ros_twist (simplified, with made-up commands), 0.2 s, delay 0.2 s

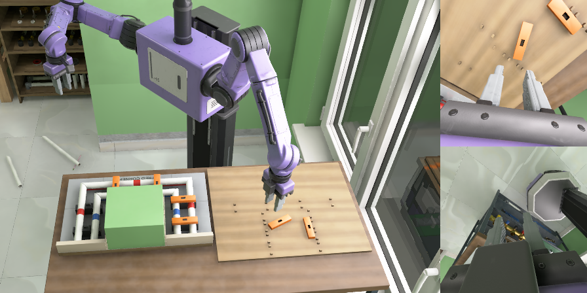R 384 -288 204, 0 -1 -100, -99 -11 0, 31. L 217 575 125, 1 -1 -100, 22 98 -1, 33. Base. Camera 1131 1102 1349, -56 -46 -69, -67 74 4

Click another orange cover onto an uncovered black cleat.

right_twist: {linear: {x: 0.000, y: 0.000, z: 0.000}, angular: {x: 0.00, y: 0.00, z: 0.00}}
right_gripper: {position: 0.031}
left_twist: {linear: {x: -0.011, y: 0.005, z: -0.104}, angular: {x: 0.00, y: 0.00, z: 0.00}}
left_gripper: {position: 0.033}
cmd_vel: {linear: {x: 0.000, y: 0.000}, angular: {z: 0.00}}
